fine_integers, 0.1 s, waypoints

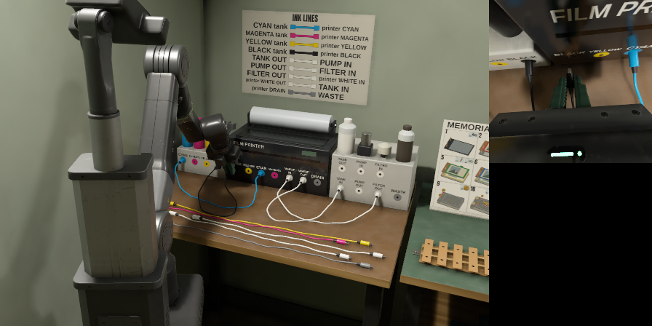R 654 -196 61, 46 -20 -87, -41 -91 0, 12. Camera -968 -224 737, 93 -1 -37, -1 -100 0
65400,-19619,6089,28694,-6165,7688,1160

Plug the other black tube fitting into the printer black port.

66429,-20447,5986,28653,-6213,7652,26
